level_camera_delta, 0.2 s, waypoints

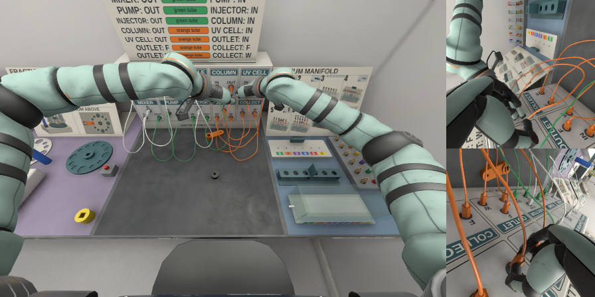R 87 314 549, 10 33 94, -95 30 -1, 3, tips 16 27 90, 17 48 92, 6 38 53. L -9 293 430, -3 71 70, -100 -4 0, 14, tips 14 -21 90, 14 -58 92, 6 -37 62. Base. Head 0 46. Camera 1391, 0 78 62, 100 0 0

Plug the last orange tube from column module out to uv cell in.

R501499502500500500497t502522486i503480484m500500500 L500500501502500500501t500501501i500500500m500500500 B501500500
